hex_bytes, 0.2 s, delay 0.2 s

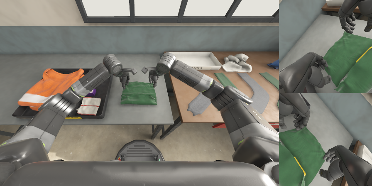R 93 487 419, 5 98 -20, -28 20 94, 33, tips 15 23 125, 21 71 126, 4 71 125, -12 71 122, -28 73 109. L -98 496 413, -6 97 -23, -25 -24 -94, 28, tips 15 -25 124, 21 -68 125, 4 -69 125, -13 -69 122, -28 -71 110. Base. Head 0 52. Camera 561, 0 82 57, 100 0 0

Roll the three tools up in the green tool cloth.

7DF8467D77AD7B16AD8908008008008008008008008008008008008008008008007D17C27D284F7BC94F877800800800800800800800800800800800800800800800800800800800800
